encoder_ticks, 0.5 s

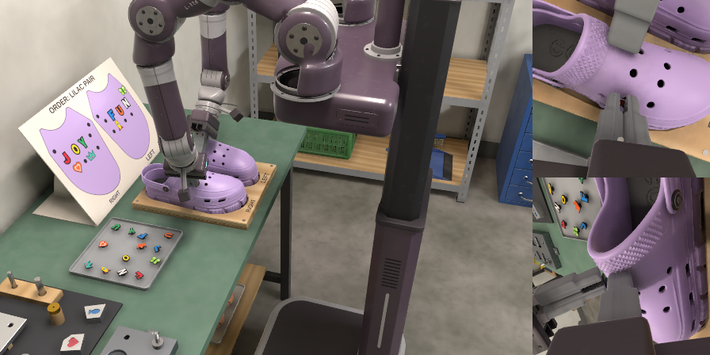R joints -14 64 41 73 -78 -45 91, 374 49 121, -1 71 -70, 2 -70 -71, 0. L joints 9 53 53 82 -71 -34 -18, 355 115 110, 15 -52 -84, -98 -21 -5, 5. Torso joints 929. Base. Camera -174 1099 903, 26 -77 -58, -95 -31 -1
1890,2776,2516,2883,1157,1534,3086,0,2150,2651,2655,2976,1236,1656,1838,5,929,0,0,2048

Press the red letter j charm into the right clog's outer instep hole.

1884,2791,2507,2871,1154,1542,3102,0,2152,2679,2634,2961,1211,1653,1863,7,928,0,0,2048
